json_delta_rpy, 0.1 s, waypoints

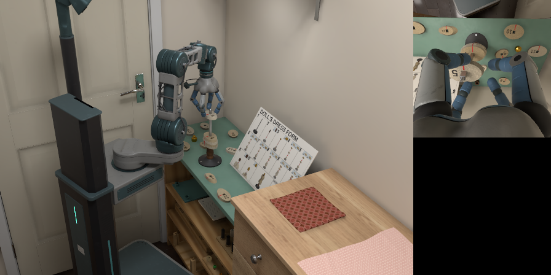R 466 -39 252, -1 -3 -100, 90 44 -3, 52, tips 0 -42 157, 29 0 153, 0 29 153, -44 0 157. Base. Camera -1000 -1467 1300, 62 60 -50, 70 -71 0

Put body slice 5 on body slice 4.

{"arm": {"position": {"x": 0.4, "y": -0.1, "z": -30.3}, "rotation": {"roll": 2.0, "pitch": -0.7, "yaw": -1.0}, "grip": 0.23, "thumb": {"thumb_x": 0.0, "thumb_y": 9.8, "thumb_z": -2.4}, "index": {"index_x": -0.7, "index_y": 0.0, "index_z": -0.5}, "middle": {"middle_x": 0.0, "middle_y": -0.7, "middle_z": -0.5}, "ring": {"ring_x": 15.5, "ring_y": 0.0, "ring_z": -4.3}}}
